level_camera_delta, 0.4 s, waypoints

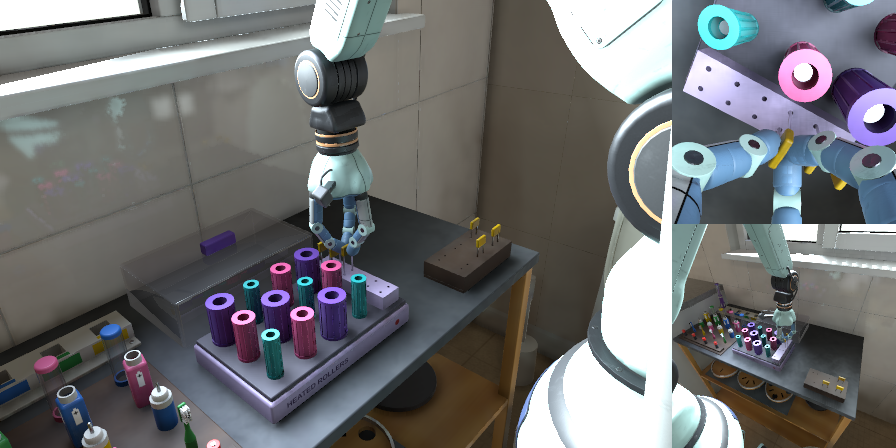R -3 399 701, 4 100 -5, -71 7 70, 3, tips 0 -11 146, 6 6 144, -6 6 144. Base. Camera 1272, -2 46 89, 100 5 0

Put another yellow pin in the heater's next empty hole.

R500510500500500500499t500499500i501501500m499501500
